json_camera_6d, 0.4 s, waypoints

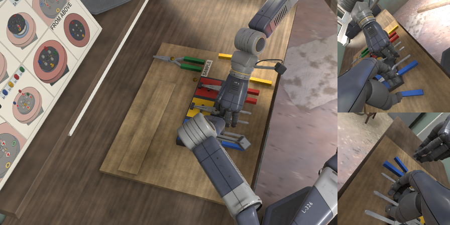R 190 18 1335, -1 62 78, -40 72 -57, 18, tips 15 30 125, 24 63 126, 6 63 126, -10 40 62, -22 39 56. L 121 93 1205, 5 63 77, -31 74 -59, 18, tips 15 -30 125, 23 -63 125, 7 -63 126, -10 -40 66, -21 -39 59. Base. Camera 1094, -5 -64 -77
{"right": {"position": [0.190, 0.018, 1.335], "rotation": [0.917, 0.319, -0.238, -0.398, 0.716, -0.574], "gripper": 0.018, "thumb": [0.015, 0.030, 0.125], "index": [0.024, 0.063, 0.126], "middle": [0.006, 0.063, 0.126], "ring": [-0.010, 0.040, 0.062], "little": [-0.022, 0.039, 0.056]}, "left": {"position": [0.121, 0.093, 1.205], "rotation": [0.948, 0.211, -0.237, -0.313, 0.743, -0.591], "gripper": 0.018, "thumb": [0.015, -0.030, 0.125], "index": [0.023, -0.063, 0.125], "middle": [0.007, -0.063, 0.126], "ring": [-0.010, -0.040, 0.066], "little": [-0.021, -0.039, 0.059]}, "base": [0.000, 0.000, 0.000]}

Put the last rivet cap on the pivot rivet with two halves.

{"right": {"position": [0.190, 0.004, 1.318], "rotation": [0.917, 0.319, -0.238, -0.398, 0.716, -0.574], "gripper": 0.019, "thumb": [0.015, 0.029, 0.125], "index": [0.024, 0.064, 0.126], "middle": [0.006, 0.064, 0.126], "ring": [-0.010, 0.040, 0.066], "little": [-0.021, 0.039, 0.059]}, "left": {"position": [0.121, 0.093, 1.205], "rotation": [0.948, 0.212, -0.237, -0.313, 0.743, -0.591], "gripper": 0.018, "thumb": [0.015, -0.030, 0.125], "index": [0.023, -0.064, 0.125], "middle": [0.007, -0.063, 0.126], "ring": [-0.010, -0.040, 0.066], "little": [-0.021, -0.039, 0.059]}, "base": [0.000, 0.000, 0.000]}
